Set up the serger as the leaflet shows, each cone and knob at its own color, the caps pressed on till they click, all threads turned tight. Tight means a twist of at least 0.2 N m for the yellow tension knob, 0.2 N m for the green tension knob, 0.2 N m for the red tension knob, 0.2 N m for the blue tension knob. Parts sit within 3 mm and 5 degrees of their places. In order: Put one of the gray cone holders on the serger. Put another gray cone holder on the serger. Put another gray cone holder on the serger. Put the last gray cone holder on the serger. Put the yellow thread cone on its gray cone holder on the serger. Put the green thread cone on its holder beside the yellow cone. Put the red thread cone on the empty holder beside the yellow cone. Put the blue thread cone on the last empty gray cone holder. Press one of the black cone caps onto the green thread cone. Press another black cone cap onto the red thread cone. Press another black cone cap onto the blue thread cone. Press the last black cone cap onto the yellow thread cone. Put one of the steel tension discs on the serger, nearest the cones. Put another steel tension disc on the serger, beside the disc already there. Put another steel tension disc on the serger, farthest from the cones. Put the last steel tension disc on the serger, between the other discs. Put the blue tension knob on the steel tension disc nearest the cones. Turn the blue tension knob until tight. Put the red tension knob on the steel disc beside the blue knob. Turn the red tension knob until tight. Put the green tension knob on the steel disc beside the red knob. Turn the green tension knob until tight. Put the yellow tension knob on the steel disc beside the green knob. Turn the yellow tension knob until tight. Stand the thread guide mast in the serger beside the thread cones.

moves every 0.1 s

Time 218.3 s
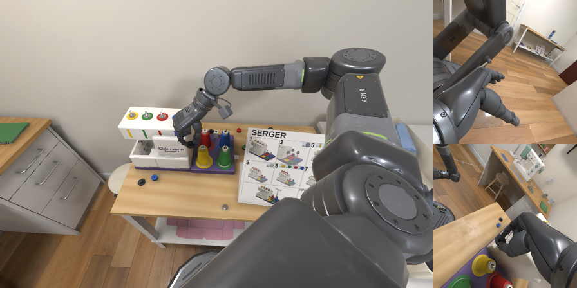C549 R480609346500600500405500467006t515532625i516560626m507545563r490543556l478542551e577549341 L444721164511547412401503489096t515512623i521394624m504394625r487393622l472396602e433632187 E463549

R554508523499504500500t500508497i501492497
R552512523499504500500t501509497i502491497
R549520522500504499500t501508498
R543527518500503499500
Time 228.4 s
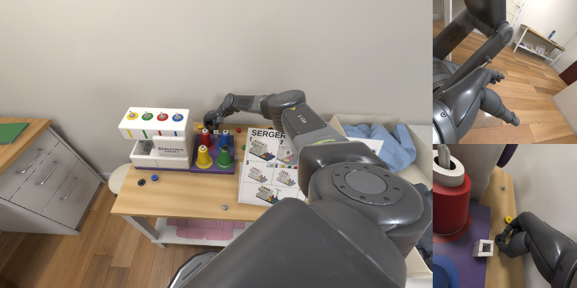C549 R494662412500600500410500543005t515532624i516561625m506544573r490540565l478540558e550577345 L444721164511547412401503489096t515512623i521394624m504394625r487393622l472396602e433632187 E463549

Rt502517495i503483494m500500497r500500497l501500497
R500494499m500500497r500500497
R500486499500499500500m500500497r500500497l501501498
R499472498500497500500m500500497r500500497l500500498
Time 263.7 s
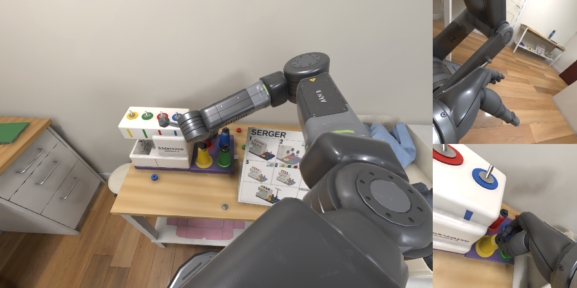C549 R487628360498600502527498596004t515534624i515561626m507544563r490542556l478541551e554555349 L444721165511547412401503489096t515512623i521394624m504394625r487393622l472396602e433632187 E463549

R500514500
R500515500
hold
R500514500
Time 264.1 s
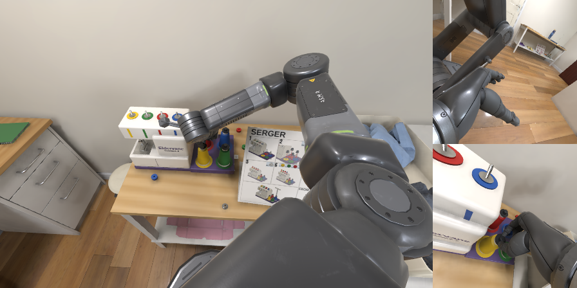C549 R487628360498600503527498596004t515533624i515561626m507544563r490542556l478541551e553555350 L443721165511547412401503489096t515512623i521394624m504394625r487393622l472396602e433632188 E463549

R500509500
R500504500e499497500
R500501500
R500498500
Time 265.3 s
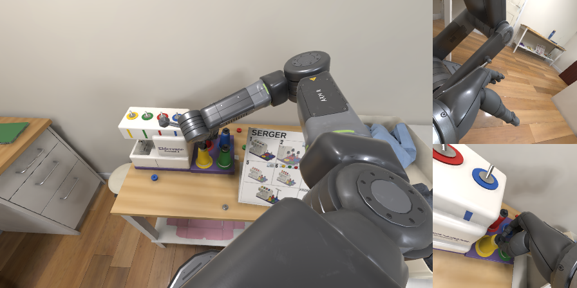C549 R488628359499600501527499596004t515533624i516561626m507544563r490542556l478541551e554554348 L444721164511547412401503489096t515512623i521394624m504394625r487393622l472396602e433632187 E463549

R499497500500501500500t500496500i499504499m499499510r500498505l501498506
R499497500500499500500t500492500i499508500m499500507r500498509l501498507
Rt500490500i499510500m500500503
R500499500500501500500t500494500i500505500m500500502l500500503
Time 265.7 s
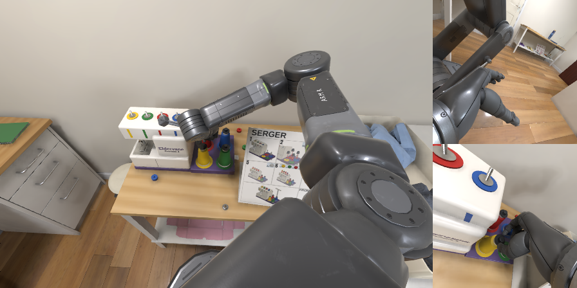C549 R487628359499600501527499596014t515527624i515567625m506544571r490540564l479539558e554554349 L444721164511547412401503489096t515512623i521394624m504394625r487393622l472396602e433632187 E463549

R501491500t500498500m500500502
R504482503r500500501l500500501
R517476512500503500500m500500502
R531477521499507500500
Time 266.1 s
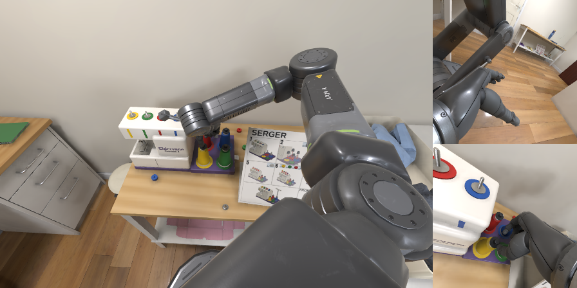C549 R490622361499600501529499596017t515524624i515569625m506544573r490540566l479539559e558551348 L444721164511547412401503489096t515512623i521394624m504394625r487393622l472396602e433632187 E463549

R542484528499510499500e538492489
R546492531500512499500e537495488
R546499533500513500500e534499487
R546501533500514500500e530502487
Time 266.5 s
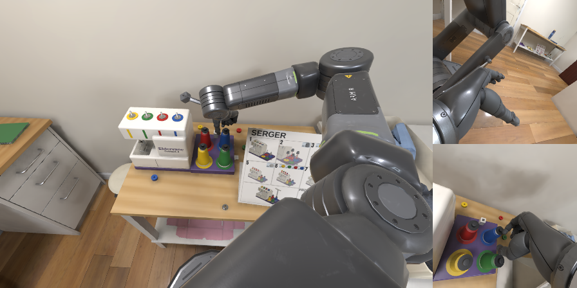C549 R507618372499600501544500590017t515524624i515569625m506544574r490540566l479539559e572549343 L444721164511547412401503489096t515512623i521394624m504394625r487393622l472396602e433632187 E463549

R547501533500515499500
R546501531500515499500
R546502532500516500500
R546501532500516500500
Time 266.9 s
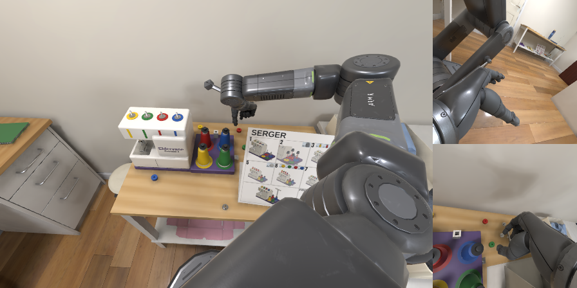C549 R525619385499600500561500579017t515524624i515569625m506544574r490540566l479539559e582551338 L444721164511547412401503489096t515512623i521394624m504394625r487393622l472396602e433632187 E463549

R546501533500516499500
R545502532500516499500
R545506531500516499500e505500497
R543511531501516500500e500501500
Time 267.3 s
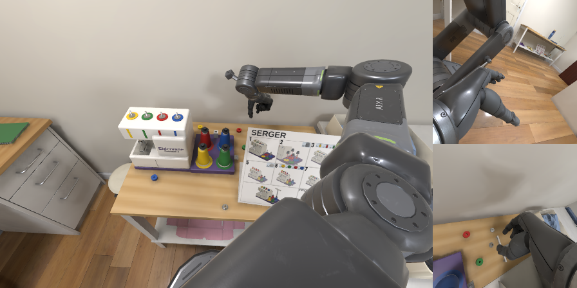C549 R544620397500600500577500564017t515524624i515569625m506544574r490540566l479539559e586552336 L444721164511547412401503489096t515512623i521394624m504394625r487393622l472396602e433632187 E463549

R538522528501515500500e494503504
R533534523500515499500
R525543517500514499500
R517549512500513500500
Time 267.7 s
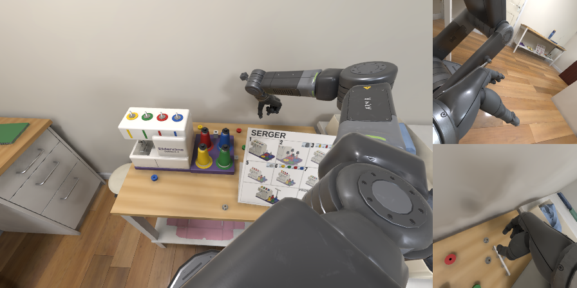C549 R558632407500600500588500547017t515524624i515569625m506544574r490540566l479539559e582555338 L443721164511547412401502489096t515512623i521394624m504394625r487393622l472396602e433632188 E463549

R510554508501511500500
R505553505501510500500
R501543502500507499500
R500528500500504499500
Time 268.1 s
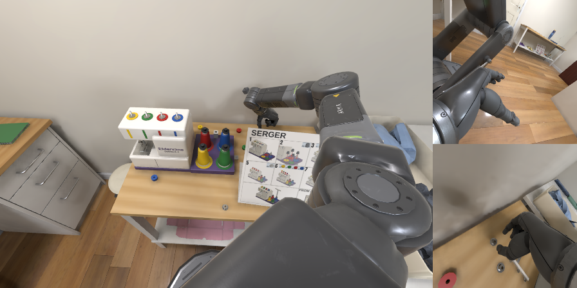C549 R561653409500600500594500534017t515524624i515569625m506544574r490540566l479539559e572564342 L443721164511547412401503489096t515512623i521394624m504394625r487393622l472396602e433632188 E463549

R499514500e490505503
hold
hold
hold
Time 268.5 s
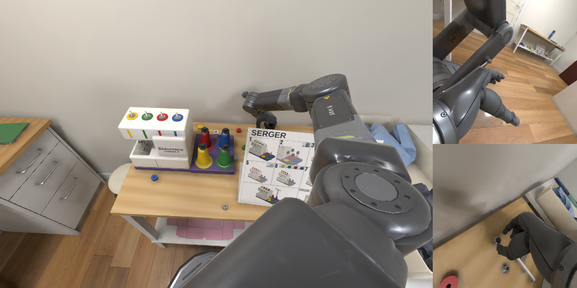C549 R561656409500600500594500533017t515524624i515569625m506544574r490540566l479539559e570565343 L444721164511547412401503489096t515512623i521394624m504394625r487393622l472396602e433632187 E463549

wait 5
R499498499
hold
hold
hold
R499508500
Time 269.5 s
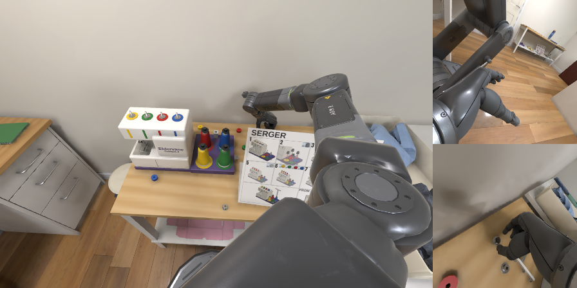C549 R561656409500600500594500533017t515524624i515569625m506544574r490540566l479539559e570565343 L444721164511547412401503489096t515512623i521394624m504394625r487393622l472396602e433632187 E463549

R500516501
R500518500500500501500
R500511500
R499504500
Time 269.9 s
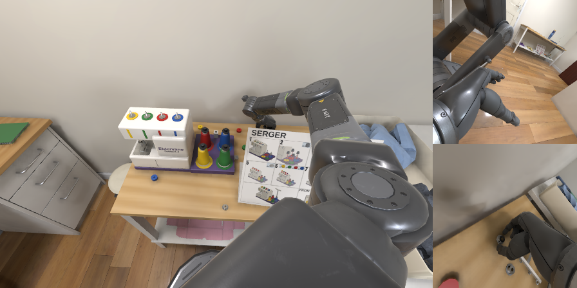C549 R561662409499600500594501533017t515524624i515569625m506544574r490540566l479539559e568568343 L444721164511547412401503489096t515512623i521394624m504394625r487393622l472396602e433632187 E463549

R499500500
hold
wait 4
Rt500504500i499496500
Ri500491500
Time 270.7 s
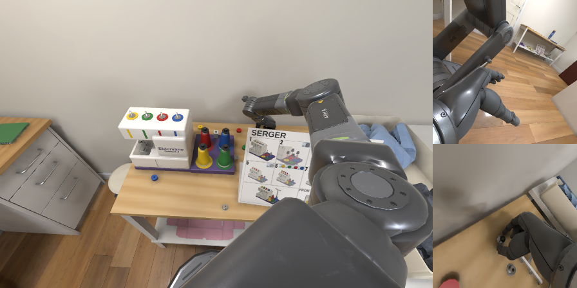C549 R561662409499600500594501533016t515525624i515568625m506544574r490540566l479539559e568568343 L444721164511547412401503489096t515512623i521394624m504394625r487393622l472396602e433632187 E463549

Rt500504500i500494500
Rt500504500i500495500
Rt500504500i500497500
Rt500504500
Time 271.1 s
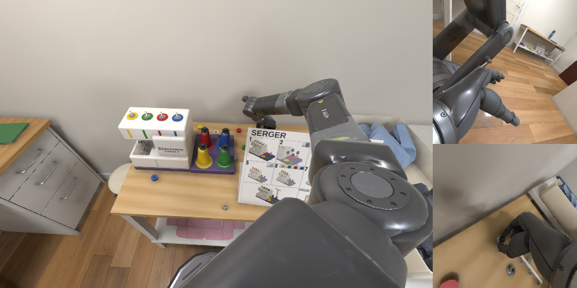C549 R562662409499600500594501533007t515531624i515562625m506544574r490540566l479539559e568568343 L444721164511547412401503489096t515512623i521394624m504394625r487393622l472396602e433632187 E463549

Rt500501499
Rt501507498i502491497m500500498r500500498l500500499
Rt501513496i502485495m500500497r500500497l501500497
Rt502516495i503484494m500500497r500500497
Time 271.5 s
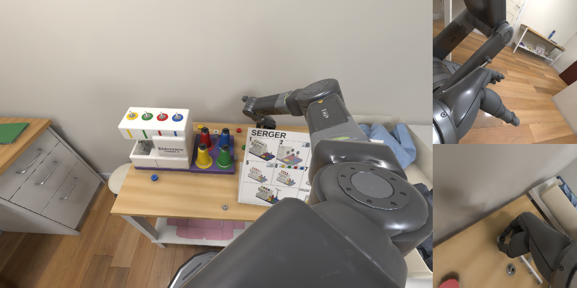C549 R561662409499600500594501533005t515532624i516559625m506544572r490540564l479539558e568568343 L444721164511547412401503489096t515512623i521394624m504394625r487393622l472396602e433632187 E463549

R498494500m500500497r500500497l501501497
R497484499500499499500t502516495m500500497r500500497
R489472496500495499500m500500497r500500497l500500498
R475463491500490500500m500500497r500500497l500500498
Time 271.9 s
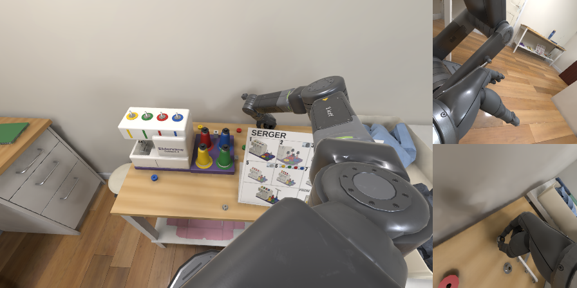C549 R560657408500600500593500536004t515533624i517559625m506544569r490540561l479540555e570565343 L444721164511547412401503489096t515512623i521394624m504394625r487393622l472396602e433632187 E463549

R463460487500486500500
R458460484500483500500m500500497r500501497l500501498e512479497
R455462483500481500500
R455465483500481500500m500500497l500501498
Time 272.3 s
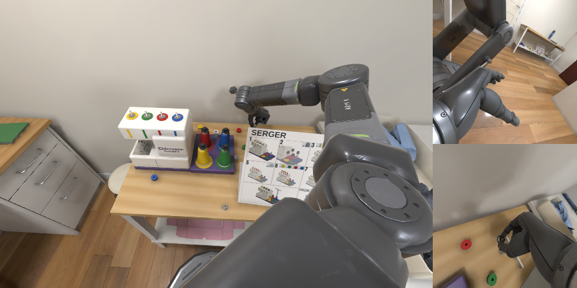C549 R545642403500600500583500555004t515533624i517559625m507544565r490541558l479541553e575557342 L444721164511547412401503489096t515512623i521394624m504394625r487393622l472396602e433632187 E463549

R456467484500480500500
R457469484500480500500t503516495m500501498r499501499l500501499
R457469484499479500500
R457471484499480500500e496488502
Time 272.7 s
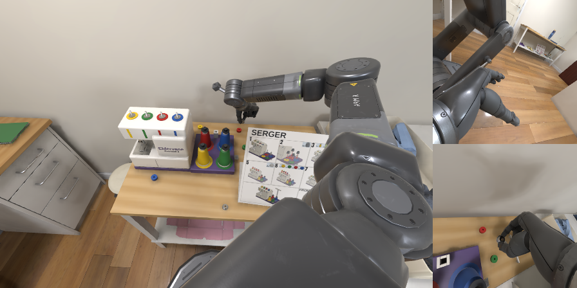C549 R528629396500600500566500576004t515533624i517559625m507545563r490541557l478542551e576553341 L444721164511547412401503489096t515512623i521394624m504394625r487393622l472396602e433632187 E463549

R457471485500479500500r500502499e493487503
R458472485500480500500
R459472485500479500500
R459472484499479500500
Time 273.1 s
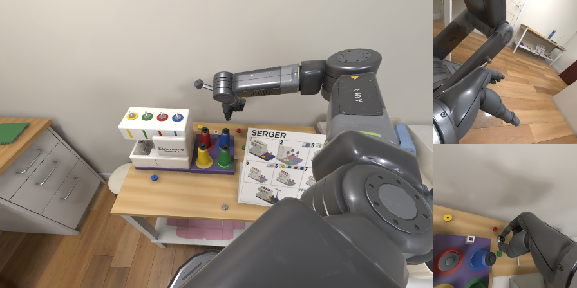C549 R512618391500600500542500591004t515533624i517559625m507545563r490543556l478542551e574549343 L444721164511547412401503489096t515512623i521394624m504394625r487393622l472396602e433632188 E463549

R458472484500480500500
R457472484500480500500
R456472484500480500500e482486505
R455472483499479500500
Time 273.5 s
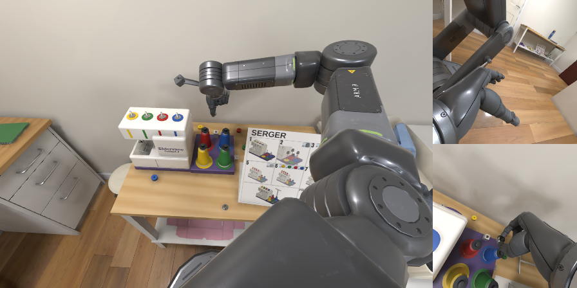C549 R496608384500600500515500599004t515533624i517559625m507545563r490543556l478542551e568545344 L444721164511547412401503489096t515512623i521394624m504394625r487393622l472396602e433632187 E463549

R452470483500480500500
R451471482500481500500
R449472481500482501500e471485505
R449476481500483501500e468485504
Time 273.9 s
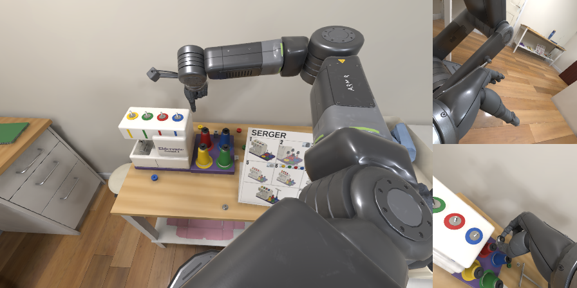C549 R477597377500600500489500599004t515533624i517559625m507545563r490543556l478542551e558540347 L444721164511547412401503489096t515512623i521394624m504394625r487393622l472396602e433632187 E463549

R456485484500486500500
R470499489500491500500
R485506494
R495506498
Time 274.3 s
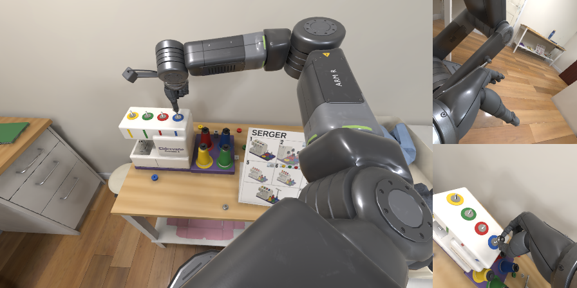C549 R464594373500600500475500597004t515533624i517559625m507545563r490543556l478542551e550538348 L444721164511547412401503489096t515512623i521394624m504394625r487393622l472396602e434632187 E463549

hold
Rt504516495
R500499500
R500499500500499500500
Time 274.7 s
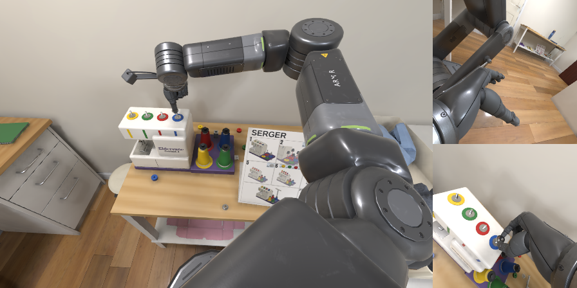C549 R464595372500600500475500597004t517533624i517559625m507545563r490543556l478542551e549538348 L444721164511547412401503489096t515512623i521394624m504394625r487393622l472396602e433632187 E463549

hold
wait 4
R500500500
hold
Rt501516495
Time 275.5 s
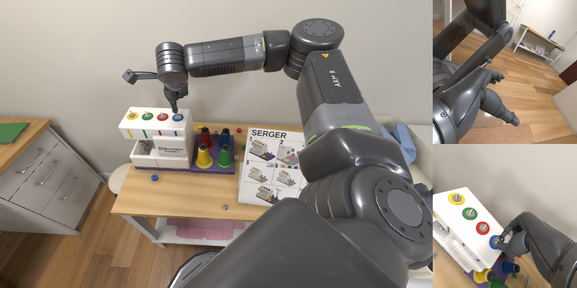C549 R464595372500600500475500597004t517533624i517559625m507545563r490543556l478542551e549538348 L444721164511547412401503489096t515512623i521394624m504394625r487393622l472396602e433632187 E463549

hold
hold
R501501501501500499500
R503502502501500498500
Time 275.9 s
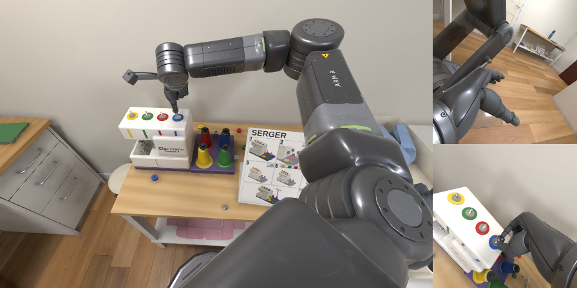C549 R464595373501600501475499597004t517533624i517559625m507545563r490543556l478542551e549538348 L444721164511547412401503489096t515512623i521394624m504394625r487393622l472396602e433632187 E463549

hold
hold
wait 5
R500501500501500500500
R499502500
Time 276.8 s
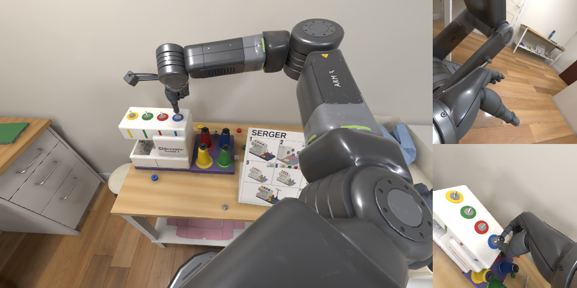C549 R465596373502600502475499597004t517533624i517559625m507545563r490543556l478542551e549538348 L444721164511547412401503489096t515512623i521394624m504394625r487393622l472396602e433632187 E463549

R499505500501500499500
R499506500
R500508500
R500508500
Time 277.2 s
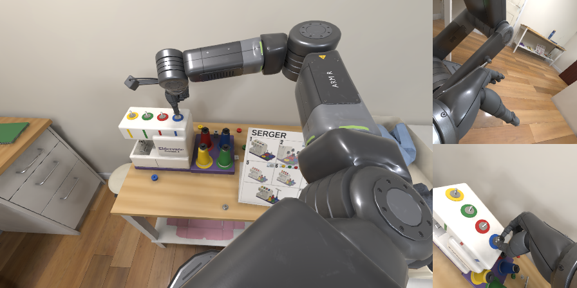C549 R465598373502600502474498597004t517533624i517559625m507545563r490543556l478542551e549539348 L444721164511547412401503489096t515512623i521394624m504394625r487393622l472396602e433632187 E463549

R500508500
R500508500
R500508500
R499506500
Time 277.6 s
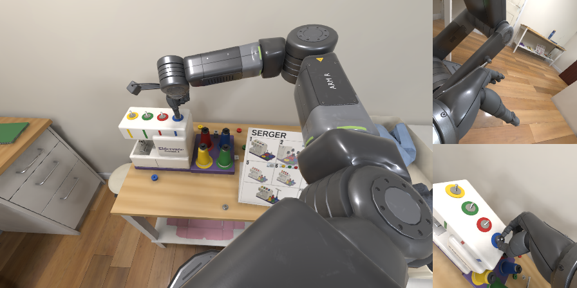C549 R465602373502600502475498597004t517533624i517559625m507545563r490543556l478542551e549541348 L444721164511547412401503489096t515512623i521394624m504394625r487393622l472396602e433632187 E463549

R499503500
hold
hold
hold
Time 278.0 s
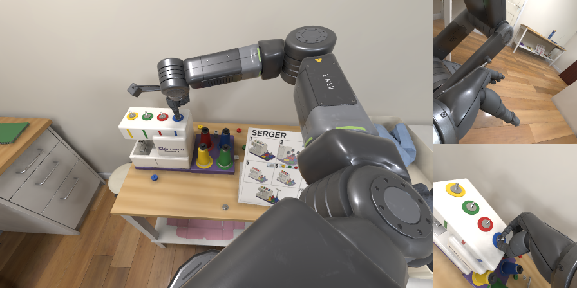C549 R465602373502600502474498597004t517533624i517559625m507545563r490543556l478542551e548541349 L444721164511547412401503489096t515512623i521394624m504394625r487393622l472396602e433632187 E463549

R500499500500501500500t500508498i500493498
R500499500500502500500t501500500i500499500
Rt500499500i500501500
R499500500500499500500t500499500i500501500
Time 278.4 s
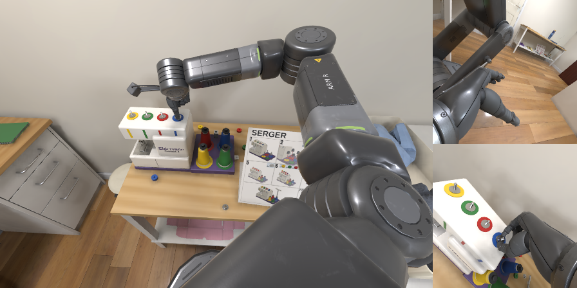C549 R465602373502600502476498597007t517531624i516561625m507545563r490543556l478542551e548541349 L444721164511547412401503489096t515512623i521394624m504394625r487393622l472396602e433632187 E463549

R500500500500499500500t500498500i500502500
R500498500500501500500t500498500i500502500
R500489500500501500500t500494500i500506500m500498503r500498504l500498502
R503481499500498500500t499495500i499506500m500499504r500499503l501498503e506490498
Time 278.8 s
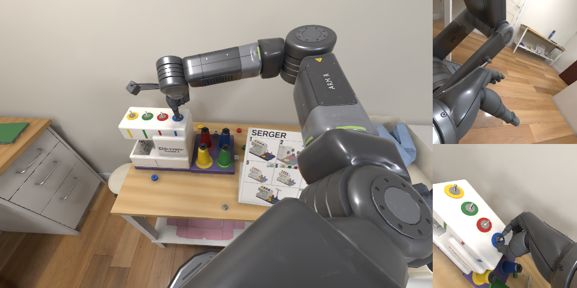C549 R465600373502600502476498597013t516527624i516565625m507544564r490542558l478541552e548541348 L444721164511547412401503489096t515512623i521394624m504394625r487393622l472396602e433632187 E463549

R519483495500493500500i499505500m500498508r500498507l501498506e527492495 Le500500500
R537493489500489500500t499499500m500499507e548498491
R548510483499486500500m500500503r500500504 Le500501497
R550520479499484500500m500500502r500500502l500500502
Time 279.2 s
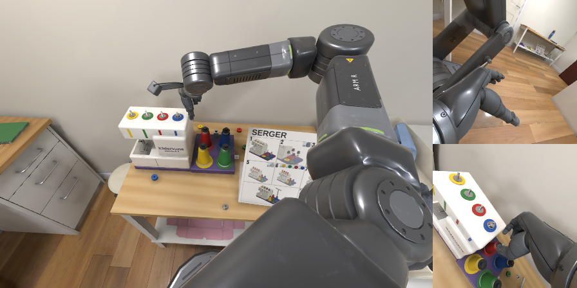C549 R479599368502600503461498592016t516525624i515569625m507543571r490541564l479539558e563540345 L444721164511547412401503489096t515512623i521394624m504394625r487393622l472396602e433632187 E463549

R547528477499482500500m500500502r500500502l500500502
R543532475499481500500
R539533472499480500500
R535533469499480500500m499501501
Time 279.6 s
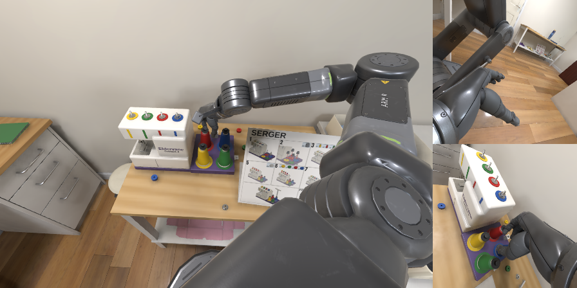C549 R495612358501600502439499579016t515525624i515569625m507543573r490541565l479539559e586549336 L444721164511547412401503489096t515512623i521394624m504394625r487393622l472396602e433632188 E463549

R530533466499480500500r500499501
R525534463499479500500m500501501
R520534460499479500500
R516534458499479500500
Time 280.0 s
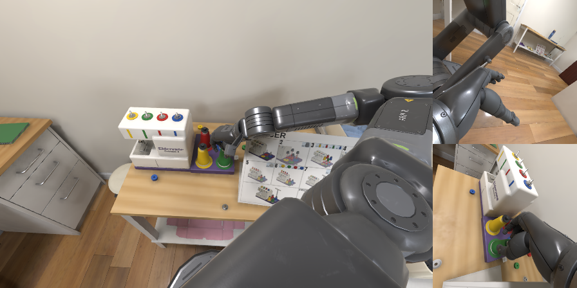C549 R505625343500600502419499559017t515525624i515569625m506544574r490540566l479539559e599554325 L443721165511547412401503489096t515512623i521394624m504394625r487393622l472396602e433632188 E463549

R512534455499480500500
R509534454499480500500
R505535453499481500500
R502536454499482500500
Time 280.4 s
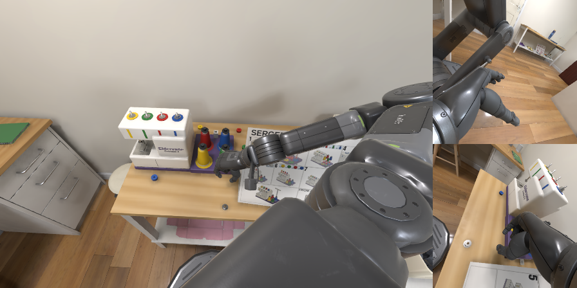C549 R509639325500600501406499535017t515525624i515569625m506544574r490540566l479539559e602556321 L443721165511547412401503489096t515512623i521394624m504394625r487393622l472396602e433632188 E463549

R500539455499484500500
R498540461499486500500e482518517
R498535473499490500500
R498527487499495500500
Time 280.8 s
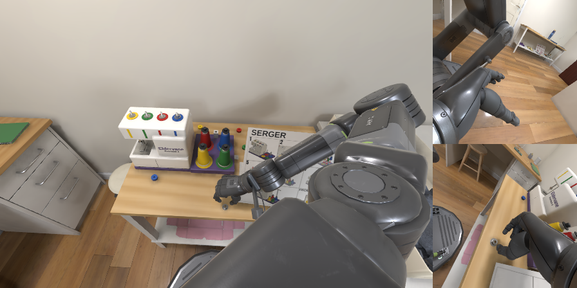C549 R509654311500600500402500519017t515525624i515569625m506544574r490540566l479539559e596562327 L444721165511547412401503489096t515512623i521394624m504394625r487393622l472396602e433632188 E463549

R499514497500498500500
hold
hold
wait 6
R498500501
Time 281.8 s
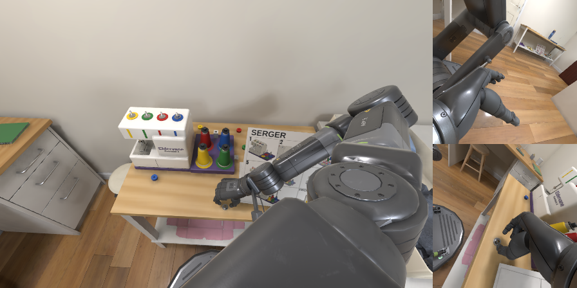C549 R509656311500600500402500518017t515525624i515569625m506544574r490540566l479539559e594564329 L444721165511547412401503489096t515512623i521394624m504394625r487393622l472396602e433632188 E463549

hold
hold
R499499501
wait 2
R501508501
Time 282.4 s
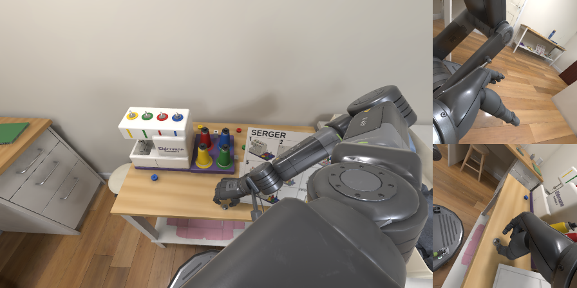C549 R508656311500600500402500518017t515525624i515569625m506544574r490540566l479539559e594564329 L444721165511547412401503489096t515512623i521394624m504394625r487393622l472396602e433632188 E463549

R501516501500500499500
R501517501
R500511501
hold
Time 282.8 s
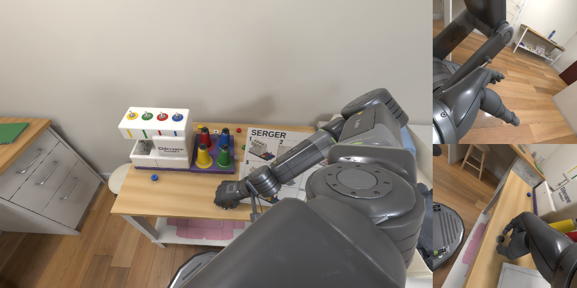C549 R509662311500600500402500518017t515525624i515569625m506544574r490540566l479539559e592567330 L444721165511547412401503489096t515512623i521394624m504394625r487393622l472396602e433632187 E463549

R499501500
hold
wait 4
Rt500505500i500495500
hold
